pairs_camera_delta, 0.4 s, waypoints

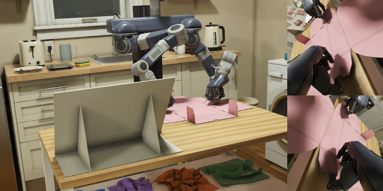R 98 67 1737, 4 100 9, 98 -6 20, 27, tips 15 17 108, 17 73 108, 6 44 74, -10 41 66, -22 39 60. L 378 27 1843, 16 98 13, 84 -20 50, 26, tips 15 -17 108, 17 -73 108, 6 -44 74, -10 -40 66, -21 -39 59. Base. Camera 494, -5 -97 -23

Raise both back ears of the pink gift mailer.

R: position x=+29 y=-36 z=+3 rotation rx=+2.7 ry=+1.3 rz=-13.1 grip=-9 thumb thumb_x=+3 thumb_y=+9 thumb_z=-5 index index_x=+0 index_y=+0 index_z=+0 middle middle_x=+0 middle_y=+0 middle_z=+0 little little_x=+1 little_y=+0 little_z=-1 | L: position x=-33 y=-27 z=-18 rotation rx=-6.8 ry=-0.7 rz=+11.5 grip=-9 thumb thumb_x=+3 thumb_y=-9 thumb_z=-5 index index_x=+0 index_y=+0 index_z=+0 middle middle_x=+0 middle_y=+0 middle_z=+0 little little_x=+1 little_y=+0 little_z=+0 | base forward=+0 left=+0 turn_left=+0.0
